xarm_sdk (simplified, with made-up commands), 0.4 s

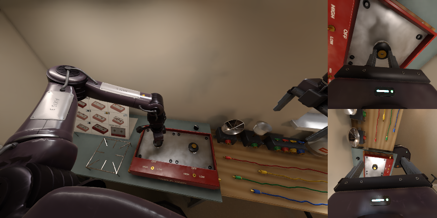R 489 -272 416, 0 0 -100, -90 -44 0, 110. L 432 186 100, 0 0 -100, 83 56 0, 32. Base. Camera 132 30 693, 66 26 -70, 36 -93 0
right.set_servo_cartesian([489.0, -271.5, 416.5, 180.0, 0.2, -64.1])
right.set_gripper_position(850)
left.set_servo_cartesian([432.0, 185.7, 100.1, -179.7, 0.1, 124.0])
left.set_gripper_position(244)
base.move(0.0, 0.0, 0.0)

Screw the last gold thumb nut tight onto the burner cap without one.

right.set_servo_cartesian([488.7, -271.9, 416.7, 180.0, 0.3, -64.1])
left.set_servo_cartesian([432.0, 185.6, 101.1, -179.7, 0.0, 178.8])
base.move(0.0, 0.1, 0.0)
